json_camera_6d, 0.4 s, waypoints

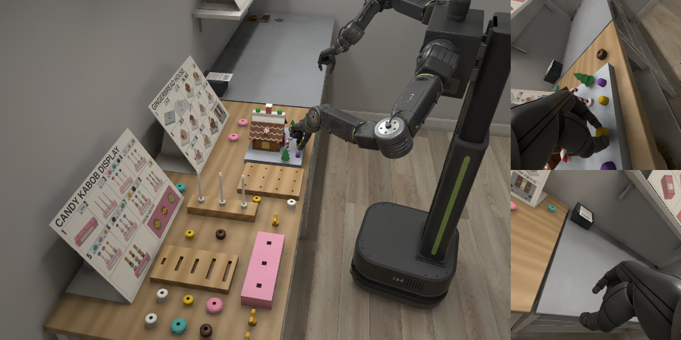R 302 -429 1853, 1 79 61, -78 -37 50, 20, tips 13 17 105, 13 62 106, 5 36 62, -8 34 56, -18 33 50. L 165 -92 1620, -21 83 51, 32 56 -77, 5, tips 13 -26 104, 13 -50 105, 6 -38 52, -8 -35 47, -18 -35 43. Base. Camera 969, -1 -79 -62
{"right": {"position": [0.302, -0.429, 1.853], "rotation": [-0.623, 0.486, -0.613, -0.782, -0.375, 0.498], "gripper": 0.020, "thumb": [0.013, 0.017, 0.105], "index": [0.013, 0.062, 0.106], "middle": [0.005, 0.036, 0.062], "ring": [-0.008, 0.034, 0.056], "little": [-0.018, 0.033, 0.050]}, "left": {"position": [0.165, -0.092, 1.620], "rotation": [0.924, 0.001, 0.382, 0.317, 0.558, -0.767], "gripper": 0.005, "thumb": [0.013, -0.026, 0.104], "index": [0.013, -0.050, 0.105], "middle": [0.006, -0.038, 0.052], "ring": [-0.008, -0.035, 0.047], "little": [-0.018, -0.035, 0.043]}, "base": [0.000, 0.000, 0.000]}

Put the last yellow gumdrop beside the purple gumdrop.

{"right": {"position": [0.302, -0.429, 1.853], "rotation": [-0.623, 0.487, -0.612, -0.782, -0.375, 0.498], "gripper": 0.020, "thumb": [0.013, 0.017, 0.105], "index": [0.013, 0.062, 0.106], "middle": [0.005, 0.036, 0.062], "ring": [-0.008, 0.034, 0.056], "little": [-0.018, 0.033, 0.050]}, "left": {"position": [0.165, -0.087, 1.624], "rotation": [0.924, 0.001, 0.383, 0.317, 0.557, -0.767], "gripper": 0.000, "thumb": [0.015, -0.038, 0.100], "index": [0.015, -0.039, 0.101], "middle": [0.006, -0.038, 0.052], "ring": [-0.009, -0.035, 0.047], "little": [-0.018, -0.035, 0.043]}, "base": [0.000, 0.000, 0.000]}
